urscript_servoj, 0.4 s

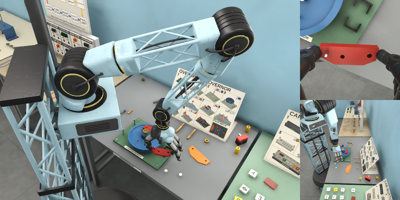R joints 12 69 17 139 32 -31 -8, 375 45 100, -1 0 -100, 90 -43 -1, 94, tips 0 -61 176, 30 95 176, 0 56 178, -30 95 176. Torso joints 812. Base. Camera 132 -741 1151, 17 73 -66, 97 -22 0
servoj([0.2135, 1.2072, 0.2936, 2.4194, 0.5577, -0.5339, -0.1480])
rq_move(98)
set_thumb([0.000, -0.061, 0.176])
set_index([0.030, 0.095, 0.176])
set_middle([0.000, 0.056, 0.178])
set_ring([-0.030, 0.095, 0.176])
set_torso([0.812])
set_base([0.000, 0.000, 0.0000])

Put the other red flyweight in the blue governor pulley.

servoj([0.1809, 1.3516, 0.4972, 2.5019, 0.6965, -0.8137, 0.1643])
rq_move(123)
set_thumb([0.000, -0.039, 0.175])
set_middle([0.000, 0.024, 0.174])
set_base([0.000, 0.000, 0.0003])
